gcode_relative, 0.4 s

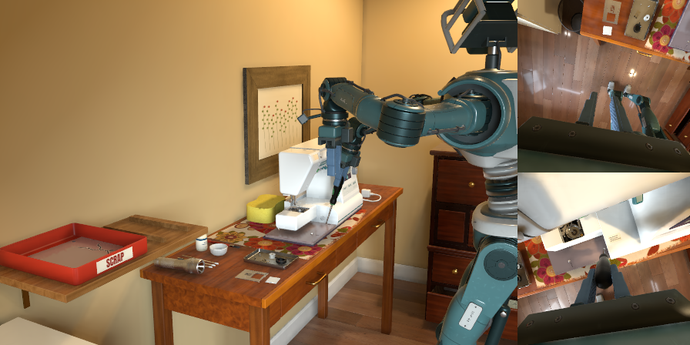R 522 -145 948, 30 -3 -95, -9 -100 0, 25. L 359 328 1095, 1 0 -100, 1 -100 0, 24. Base. Camera -138 1598 1382, 48 -85 -21, -87 -49 -2

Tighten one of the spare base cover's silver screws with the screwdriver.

T1 G91 G1 X-0.1 Y1.3 Z-0.2 A-11.9 B6.0 C42.2 S0.3
T2 G91 G1 X0.0 Y0.0 Z0.0 A0.0 B0.0 C0.0 S24.8
